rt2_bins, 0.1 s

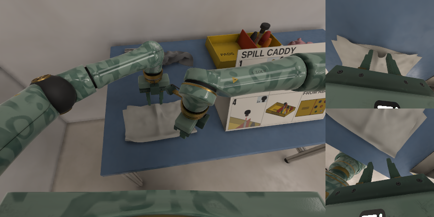R 332 -81 92, -1 0 -100, 83 -55 -1, 39. L 488 31 34, -17 -1 -99, 13 -99 -1, 38. Base. Head 0 57. Camera 125 0 542, 54 0 -84, 0 -100 0

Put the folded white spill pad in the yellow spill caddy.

0 129 133 125 128 128 114 164 128 128 128 128 128 128 167 128 128 128 128 128
